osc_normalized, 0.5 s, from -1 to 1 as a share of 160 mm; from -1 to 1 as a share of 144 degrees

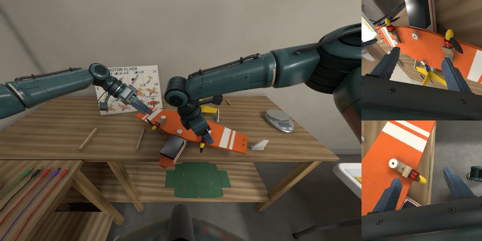R 451 -92 176, 18 -48 -86, -96 -26 -6, 74. L 557 148 199, 0 -68 -73, 71 52 -48, 74. Base. Head 0 38. Camera 116 0 494, 79 0 -62, 0 -100 0

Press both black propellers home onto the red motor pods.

[0.112, -0.036, -0.028, 0.141, -0.017, -0.182, -0.35, 0.070, -0.057, -0.022, 0.122, -0.048, -0.196, -0.35, 0.000, 0.000, 0.000, 0.000, 0.000]
